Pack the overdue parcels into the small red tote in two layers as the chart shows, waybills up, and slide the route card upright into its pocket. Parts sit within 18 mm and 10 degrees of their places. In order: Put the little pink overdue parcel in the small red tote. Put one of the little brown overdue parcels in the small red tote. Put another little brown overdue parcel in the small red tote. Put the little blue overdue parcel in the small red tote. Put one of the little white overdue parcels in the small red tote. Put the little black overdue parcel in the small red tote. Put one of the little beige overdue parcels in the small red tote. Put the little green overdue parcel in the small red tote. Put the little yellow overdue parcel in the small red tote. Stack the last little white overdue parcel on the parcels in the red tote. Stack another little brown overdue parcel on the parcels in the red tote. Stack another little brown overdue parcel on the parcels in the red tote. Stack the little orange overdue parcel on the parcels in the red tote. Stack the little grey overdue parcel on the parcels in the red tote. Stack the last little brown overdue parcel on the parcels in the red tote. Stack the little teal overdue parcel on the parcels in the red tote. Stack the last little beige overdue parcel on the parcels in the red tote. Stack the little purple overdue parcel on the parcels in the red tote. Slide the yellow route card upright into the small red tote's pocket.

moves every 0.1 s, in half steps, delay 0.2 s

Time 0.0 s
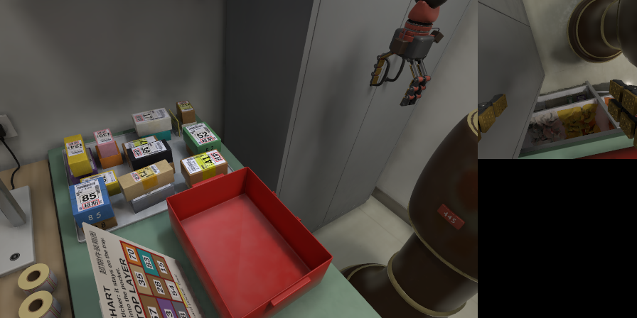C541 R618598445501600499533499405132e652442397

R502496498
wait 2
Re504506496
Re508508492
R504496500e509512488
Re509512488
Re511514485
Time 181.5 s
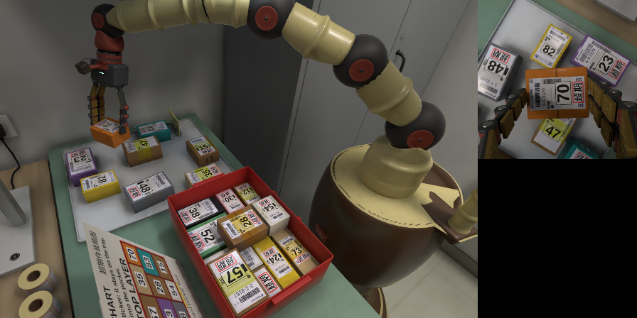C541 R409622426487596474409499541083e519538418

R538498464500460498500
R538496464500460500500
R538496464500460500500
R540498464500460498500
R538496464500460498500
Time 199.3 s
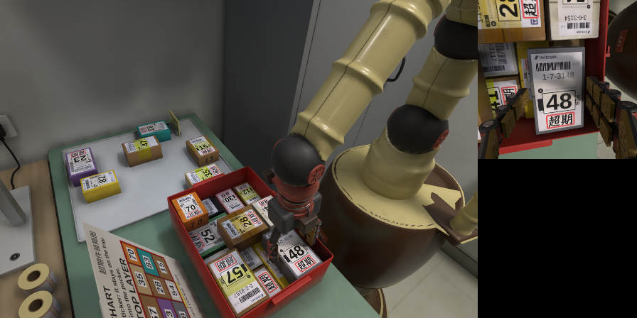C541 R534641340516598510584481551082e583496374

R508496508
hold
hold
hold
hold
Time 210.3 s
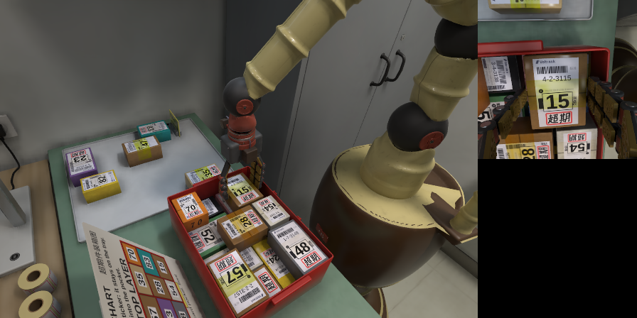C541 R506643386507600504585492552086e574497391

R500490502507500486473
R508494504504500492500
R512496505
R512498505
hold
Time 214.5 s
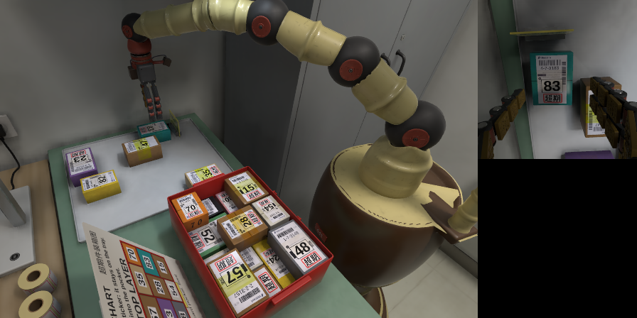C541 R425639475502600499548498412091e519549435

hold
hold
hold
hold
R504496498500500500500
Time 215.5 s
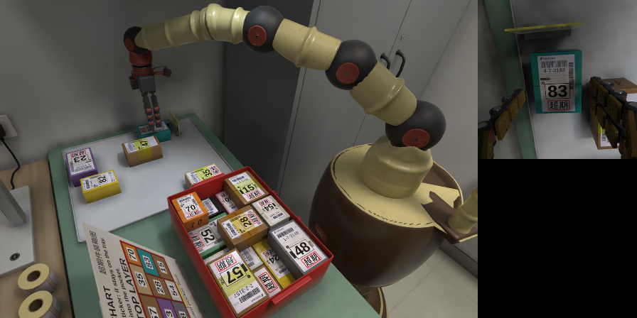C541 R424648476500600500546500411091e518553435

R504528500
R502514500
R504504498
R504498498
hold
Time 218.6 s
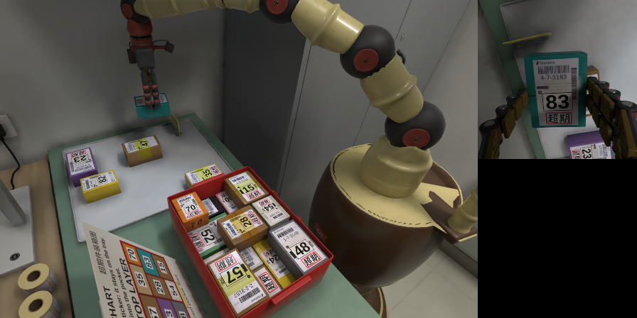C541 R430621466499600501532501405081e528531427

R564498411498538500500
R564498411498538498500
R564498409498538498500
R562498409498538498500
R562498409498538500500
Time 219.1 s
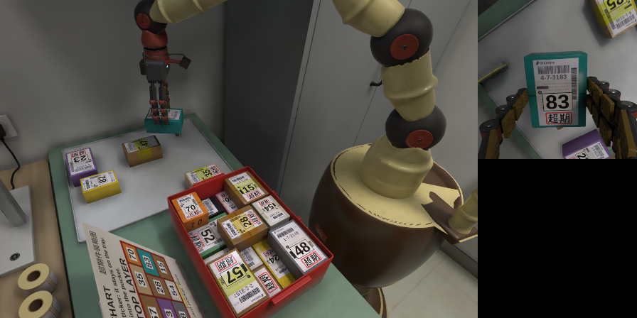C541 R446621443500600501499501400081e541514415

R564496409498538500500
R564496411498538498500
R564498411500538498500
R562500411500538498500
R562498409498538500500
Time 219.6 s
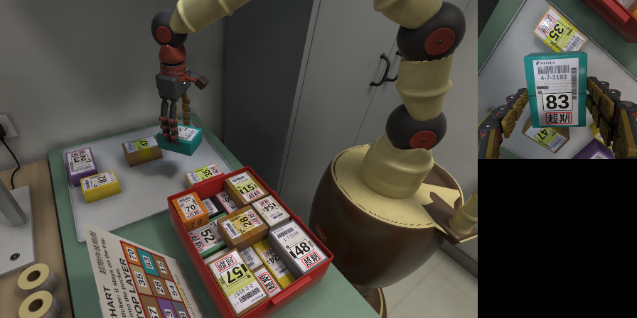C541 R462622420500600500465500406081e554504404

R562496409498538500500
R564498409498538500500
R562498409498538500500
R562498413498538498500
R557498421498534498500
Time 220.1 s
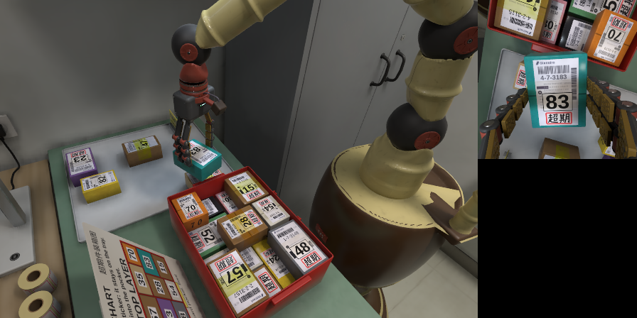C541 R477623397500600501435501424081e567498395

R547498432498528498500
R536498448498522500500
R524496465498516500500
R513496483
hold
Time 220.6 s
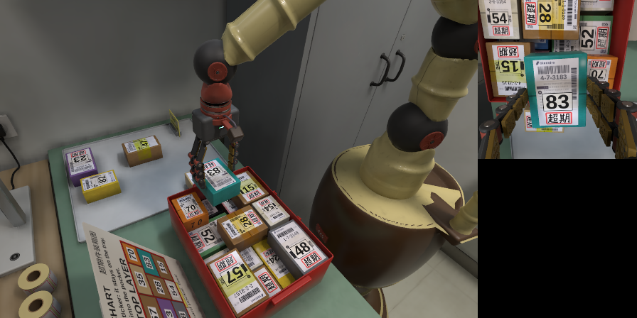C541 R490623378500600501417501445081e576494390

hold
hold
R502496502
hold
R502498504
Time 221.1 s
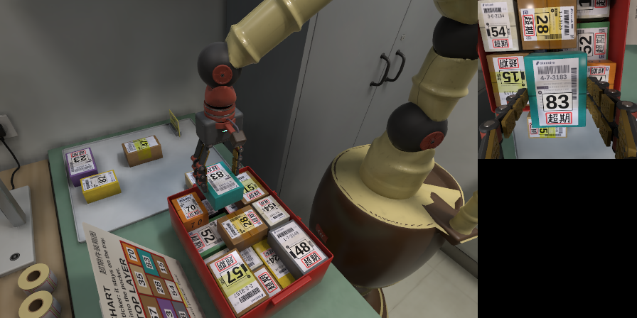C541 R492623376500600500415500447081e577494389

hold
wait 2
R502506504
R504518506
R504536506
R502548502
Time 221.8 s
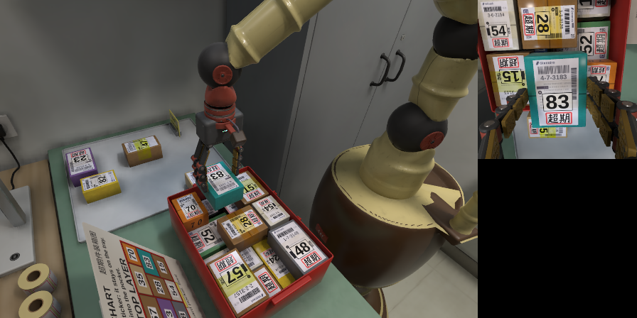C541 R492624376500600500415500447081e577494389

R502552500
R502548500
R500536502
R500528502500500500514
R502516502500500500505
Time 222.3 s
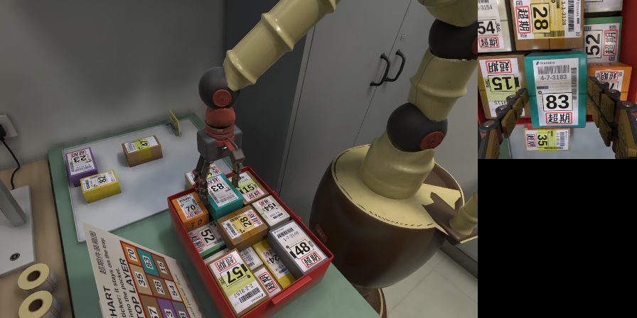C541 R492636377501600500415501447081e570498388

hold
hold
hold
hold
hold
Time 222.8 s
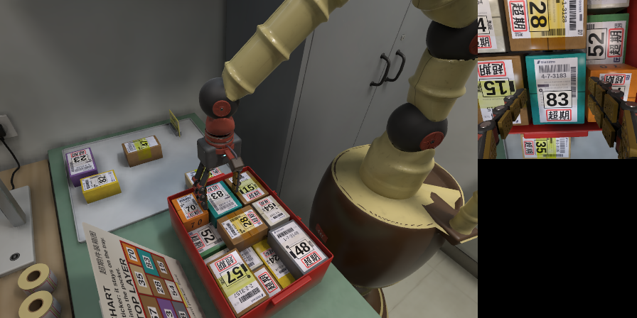C541 R492640377501600500415501447086e568500388

hold
R502476500
R500454504500500500533
R493436522
R486440547
R473464571500502500500
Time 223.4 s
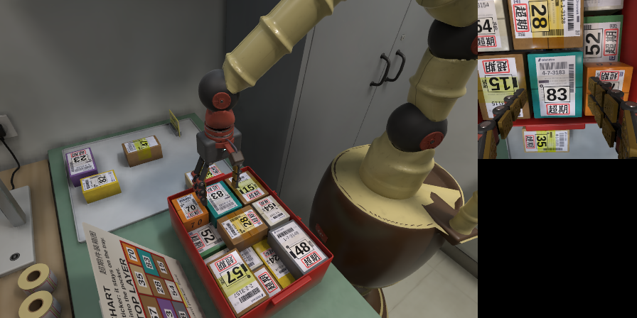C541 R492635377501600500415501447086e570498388

R468498590500504498500
R464520598
R466524598500502500500
R468528596502502502500
R472536587502502502500
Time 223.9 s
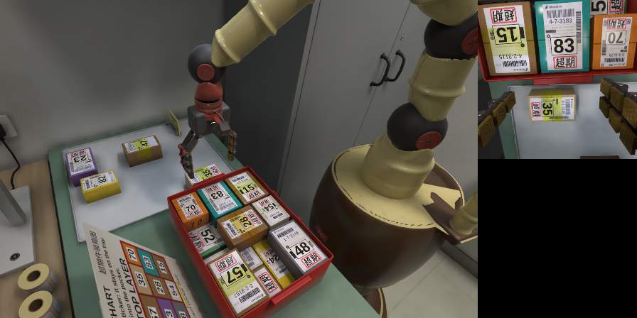C541 R484631397502600499414501449119e568498395

R481550563
R488558537502502502500
R497552514
R502534504
R504516500
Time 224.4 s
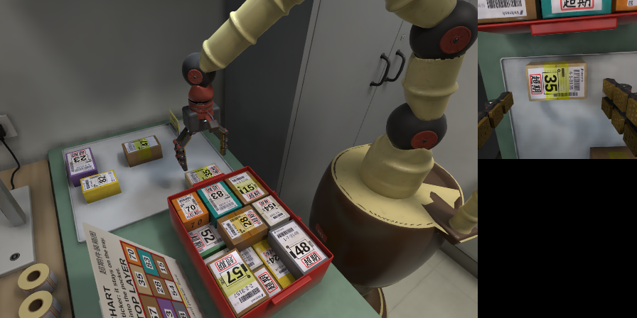C541 R478643414501600499413501450119e557505402

R504504498
hold
hold
hold
hold
R502496498
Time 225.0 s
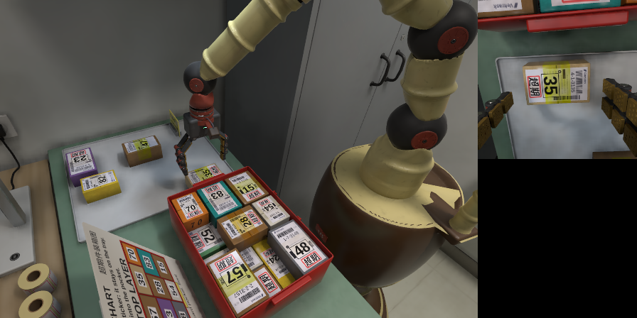C541 R478647414501600500413501450119e555507403

Re486500499
R502496498
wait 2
R504512498
R504526500
R504538500500498500500
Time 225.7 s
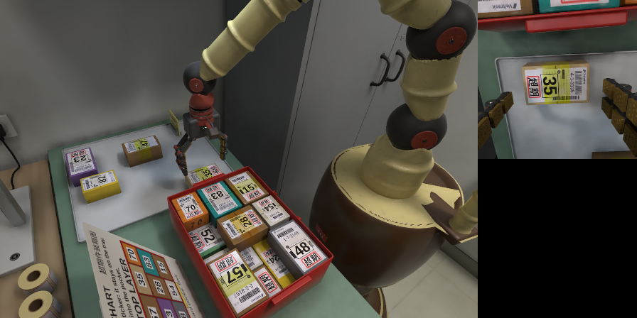C541 R478647413501600500413500450119e555506403

R502538500500498500483
R504532500
R504522500
R504510500
R504502498
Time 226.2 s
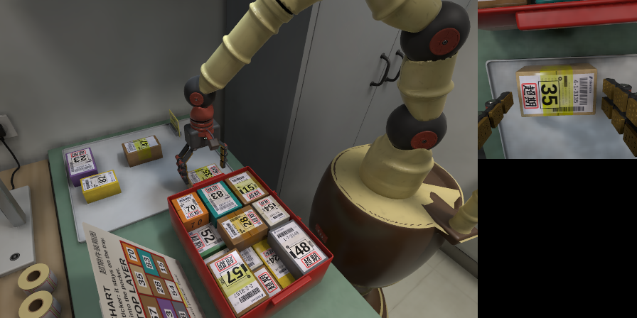C541 R478657414501600500414501450119e550511404

hold
hold
hold
hold
hold
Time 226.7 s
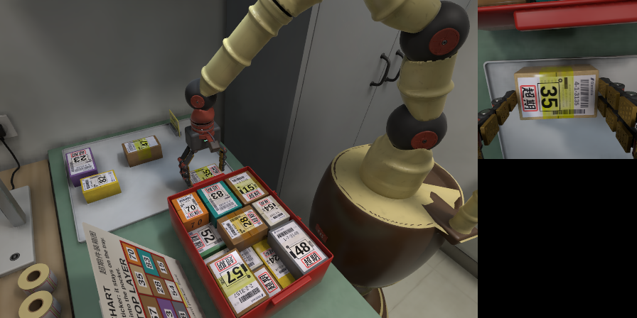C541 R479658413501600500414501450109e549511404

R502472500
R502444500
R500408500
R502390498
R500378498
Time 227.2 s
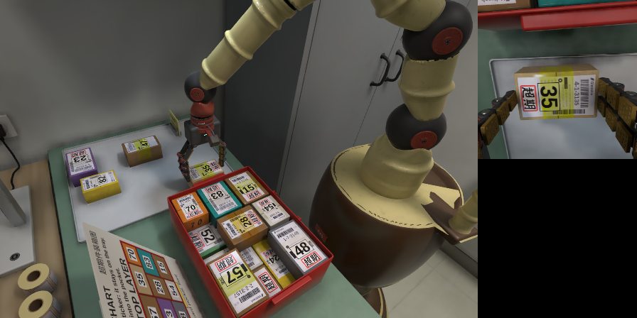C541 R479651414501600500414500450108e552509403

R502382494500496498500
R503404476500484498500
R504432456500472500500
R507466444500464500500
R507486440500460500500
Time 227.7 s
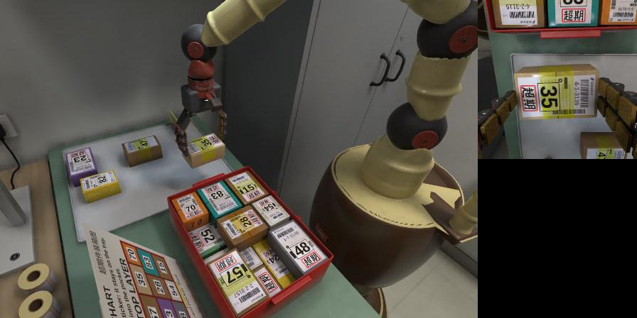C541 R479625411501600500417501444108e565498401

R509500440500460498500
R509500440500460500500
R509500440498460500500
R511498441498460500500
R509500442498460500500
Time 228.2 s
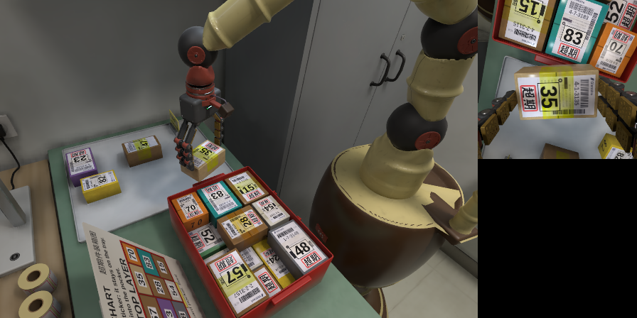C541 R480623395501600501442501418108e568497395

R509500442498460500500
R509500440498460500500
R509498440500460500500
R507498442500460500500
R507500442498460500500
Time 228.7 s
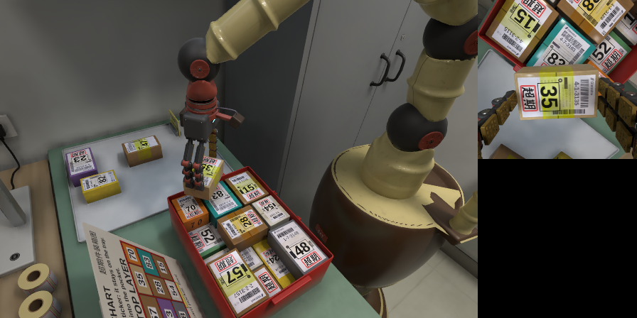C541 R482624380501600500475501403108e569496390

R507500442498460500500
R509500442498460500500
R509500444498460500500
R509500444498460500500
R509500442500460500500
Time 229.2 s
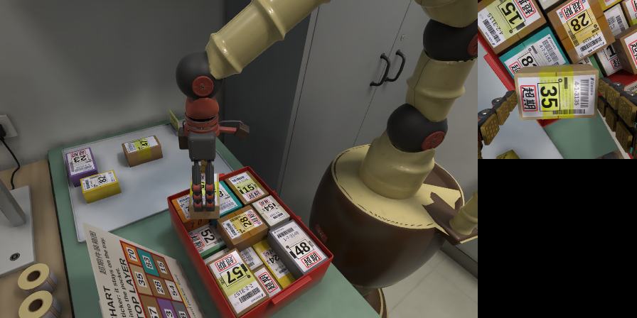C541 R484624365501600501511500401108e569497385

R509500442500462500500
R508500448498464500500
R506498456498468500500
R505496468498476500500
R503496480498484500500
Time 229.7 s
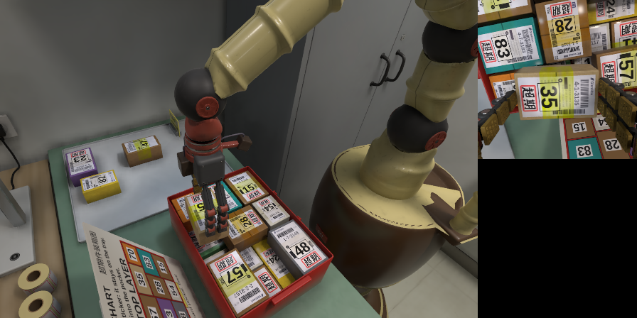C541 R486625350501600501544500410108e568498380

R504498490498492500500
hold
hold
hold
hold
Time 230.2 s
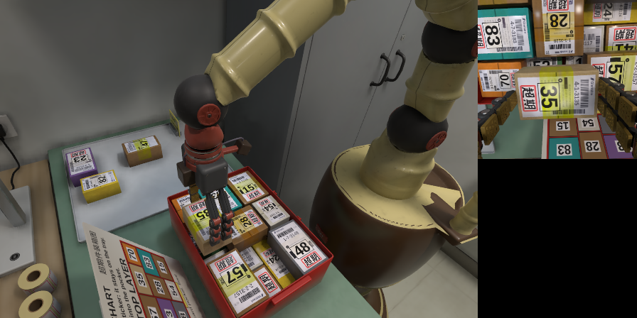C541 R486625346501600500552500415108e568498378

hold
R500496506
hold
R500496506
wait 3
R504506506
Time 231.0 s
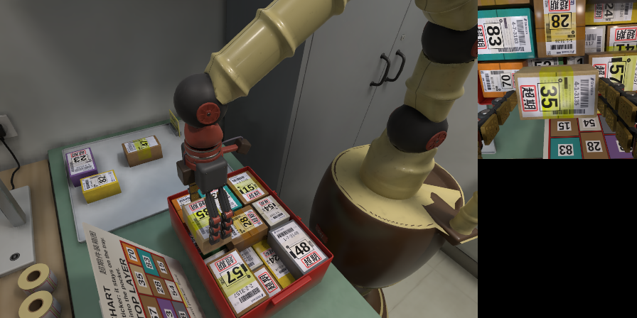C541 R486625347501600500552500415108e568498378

R506518508
R504536508
R502548506
R500554502
R500546502
R500536500
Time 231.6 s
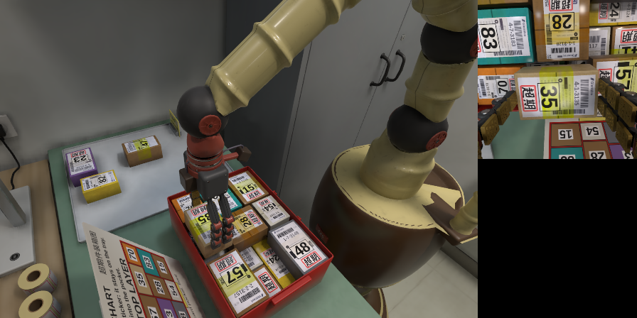C541 R487633347501600500552500415108e565501377

R502526502500500502514
R500514502500500502505
R500502502
hold
hold
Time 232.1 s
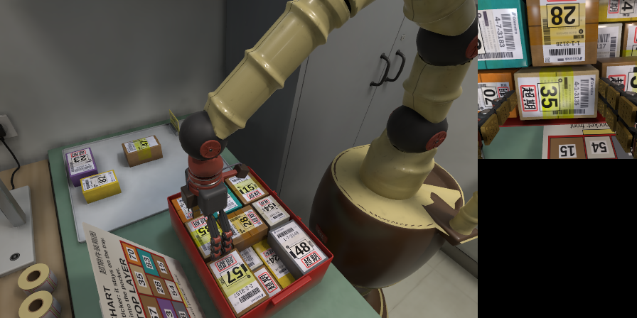C541 R486642347501600501552500415108e561504375

hold
hold
hold
R502472502
R498446504500502500474
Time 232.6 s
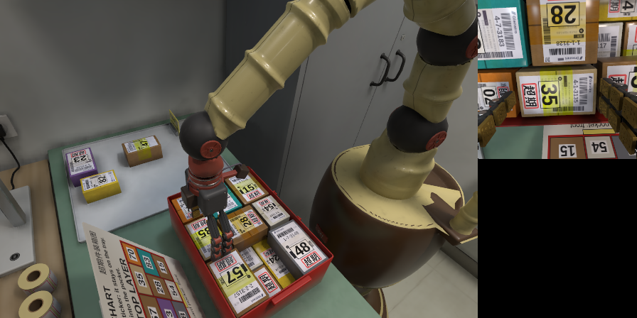C541 R486642347500600500552500415114e561504375

R477428515496510504500
R455434530494520508500
R434458543493530512500
R424484547495536514500
R420500550495536514500
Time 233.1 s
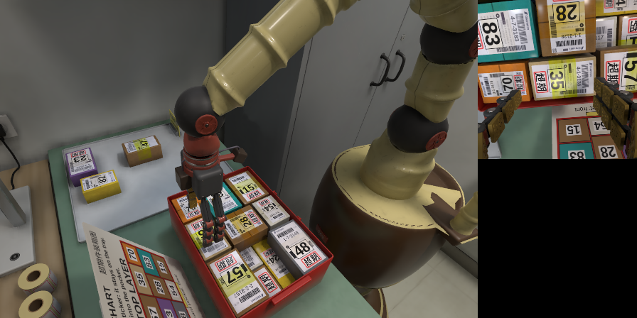C541 R482631350497600498546500411096e565500379

R418500550497536516500
R420500550497536518500
R422498550499538520500
R422500550499538520500
R422500550501536520500
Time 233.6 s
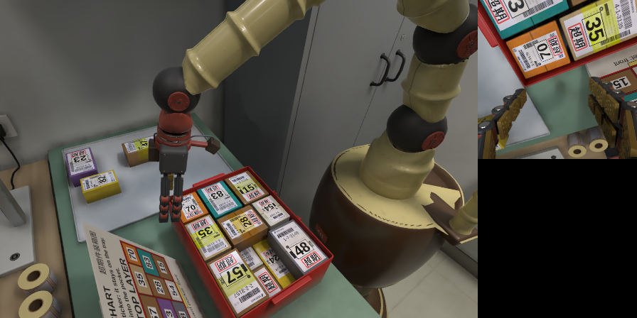C541 R461629362484599497517500401088e559503383

R422500550503536518500
R422500550503538518500
R420500548503538520500
R422500548505536520500
R422498550507536520500
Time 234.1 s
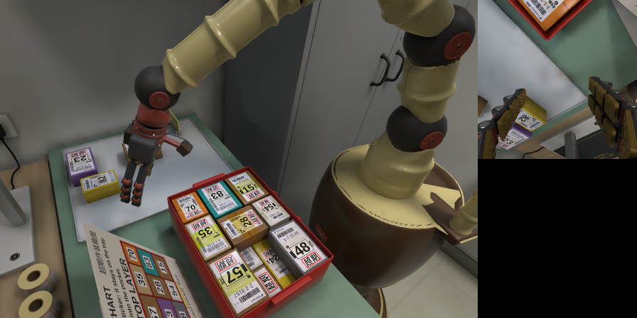C541 R441630374470595505483500401088e551508385

R422498550509536518500
R422500550509536518500
R422500548511536518500
R424500547511538518500
R422498548513538515500
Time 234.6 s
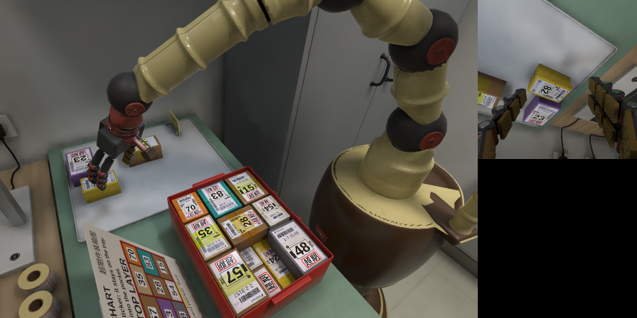C541 R420630386460589522453500412088e540517384

R424500547513536515500
R424500547515536515500
R426500547515536513500
R428506545515534511500
R440528537513528511500
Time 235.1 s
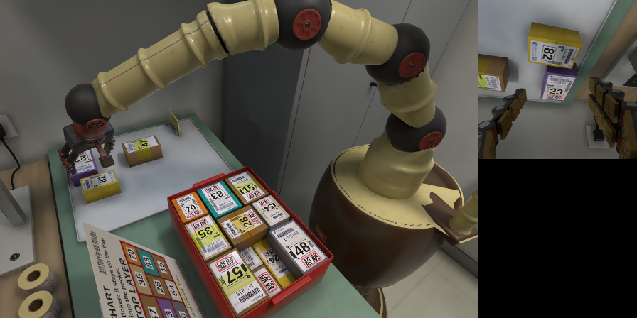C541 R400631399461581543427501432088e525534382

R457552528510522510500
R479556515508512506500
R494542504
R502520498
hold
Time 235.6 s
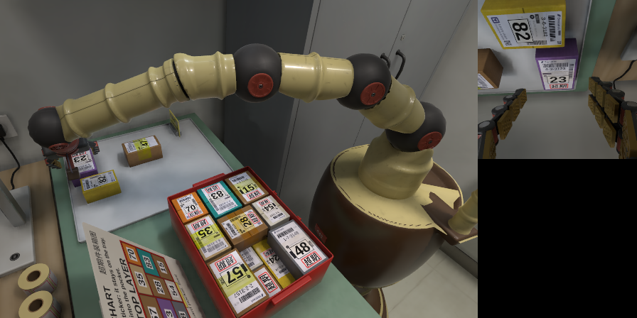C541 R386640408468574559413501451088e510559381

hold
hold
hold
hold
R506496498
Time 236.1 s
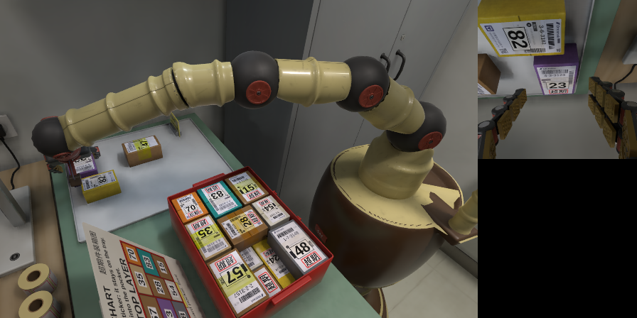C541 R386643408467574559413501450088e510561380

hold
hold
hold
R497508512
R491520524
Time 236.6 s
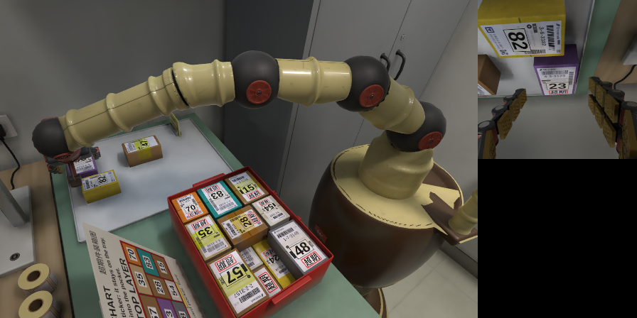C541 R386643407467573559413501450088e510560380

R488532537
R484534537
R486534535
R485532531
R487530529
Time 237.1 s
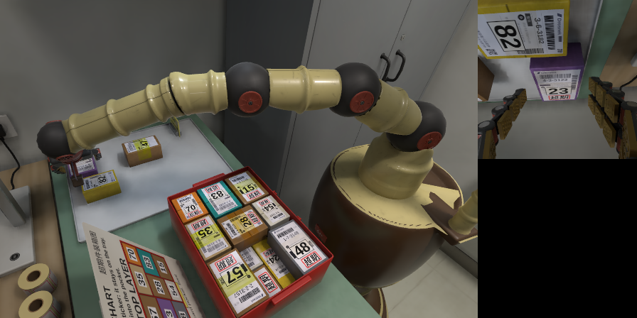C541 R383650415467574559413501451088e507567383

R489532529500498502483
R489526525
R493520520
R498510510
hold
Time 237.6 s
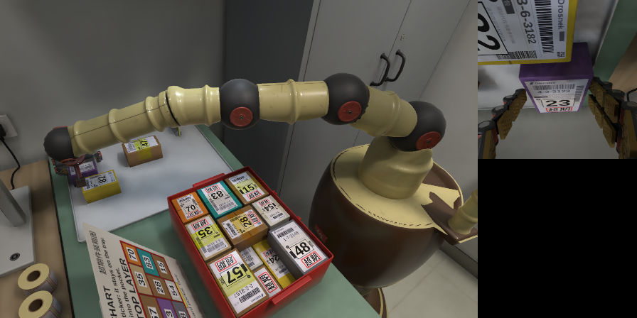C541 R378659422467574559413501450088e504578387

hold
hold
hold
hold
hold
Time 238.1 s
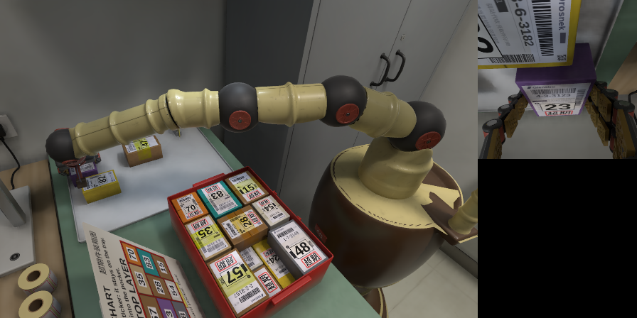C541 R378660423466574559414500450077e503581388

hold
hold
R508492500
hold
hold
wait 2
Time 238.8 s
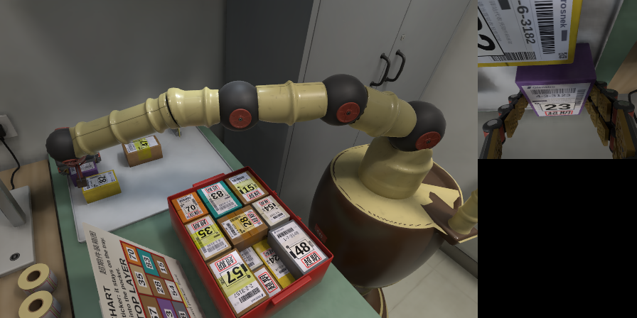C541 R378659423466574559414500450077e503580388

R506470498
R506442498
R506406498
R512398501
R534414508
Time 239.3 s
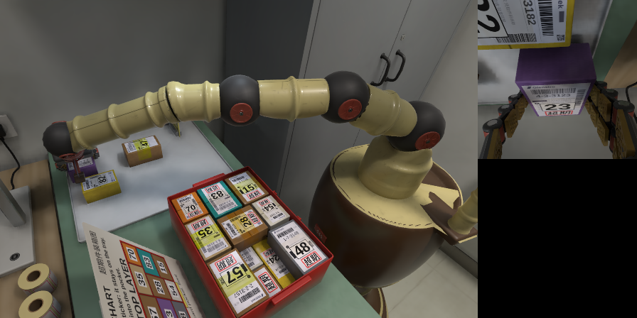C541 R378653422466573559414500450077e504576388

R563450517
R587474524502502500500
R601484527
R611492529500502498500
R613496529
